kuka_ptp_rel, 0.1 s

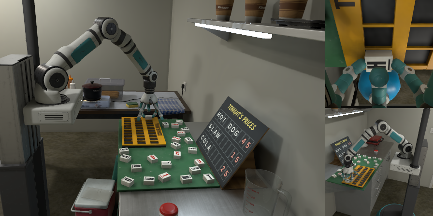R joints -36 47 91 0 42 -90, 537 344 52, 0 0 -100, -58 81 0, 96, tips 0 -119 127, 111 -36 129, 16 22 147, 13 -17 93, -27 -9 147. Torso joints 806. Base. Camera 365 -1251 653, 15 93 -32, 99 -14 5

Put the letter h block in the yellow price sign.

GRIP(81.0)
